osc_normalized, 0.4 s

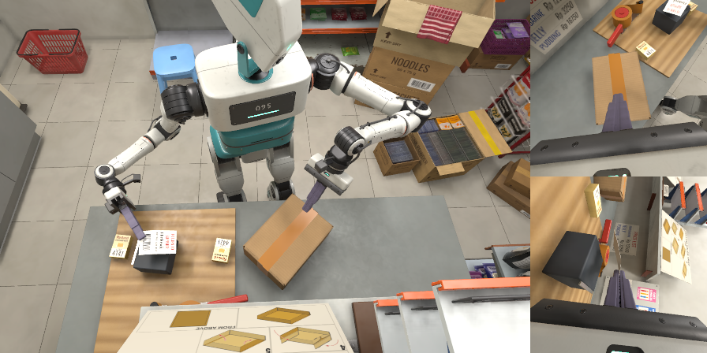R 347 -467 153, 94 34 -10, 9 3 100, 0. L 430 61 228, 26 -43 -86, -85 -52 0, 0. Base. Camera 733 -180 1124, -44 14 -89, 29 96 1

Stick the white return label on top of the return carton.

[0.135, 0.575, 0.111, 0.012, -0.031, 0.440, 1.00, 0.000, 0.000, 0.000, 0.000, 0.000, 0.000, 1.00, 0.000, 0.000, 0.000]
